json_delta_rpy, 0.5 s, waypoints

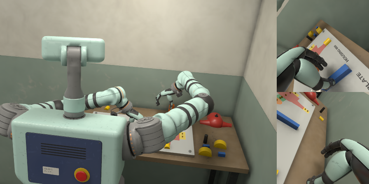R 632 -280 73, 0 1 -100, 37 93 1, 62, tips 13 2 105, 18 77 105, 4 76 105. L 391 -167 61, 0 -4 -100, -7 100 -4, 31, tips 13 -17 105, 18 -61 105, 3 -61 105. Base. Camera -580 -275 760, 89 10 -45, 13 -99 4

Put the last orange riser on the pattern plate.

{"right": {"position": {"x": 41.0, "y": -41.0, "z": 7.5}, "rotation": {"roll": -0.7, "pitch": 0.0, "yaw": -7.8}, "thumb": {"thumb_x": 0.4, "thumb_y": -0.6, "thumb_z": -0.1}, "index": {"index_x": 0.0, "index_y": 0.2, "index_z": 0.0}, "middle": {"middle_x": 0.1, "middle_y": -0.5, "middle_z": -0.1}}, "left": {"position": {"x": 0.2, "y": 0.1, "z": -0.1}, "thumb": {"thumb_x": 0.0, "thumb_y": -0.1, "thumb_z": 0.0}, "index": {"index_x": 0.0, "index_y": 0.1, "index_z": 0.0}, "middle": {"middle_x": 0.0, "middle_y": -0.1, "middle_z": 0.0}}, "base": {"forward": 0.0, "left": 0.1, "turn_left": 0.0}}
